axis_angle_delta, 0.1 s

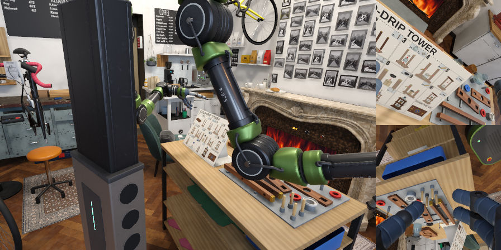R 234 -685 312, 29 41 -87, -81 59 1, 33, tips 0 -25 146, 12 24 147, -12 24 147. L 644 239 376, 71 -46 -52, -12 -82 56, 126, tips 0 75 145, 12 -74 147, -12 -74 147. Base. Camera -416 -604 657, 72 62 -31, 66 -75 2

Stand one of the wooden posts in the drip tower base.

right position: -0.1 -0.1 0.0; rotation: 0.75 -0.58 -0.33 0.1; gripper: 3.3; thumb: 0.0 0.0 0.0; index: 0.0 0.0 0.0; middle: 0.0 0.0 0.0
left position: -0.1 -0.2 0.1; rotation: 0.66 -0.35 -0.66 0.2
base: 1.3 5.4 1.9
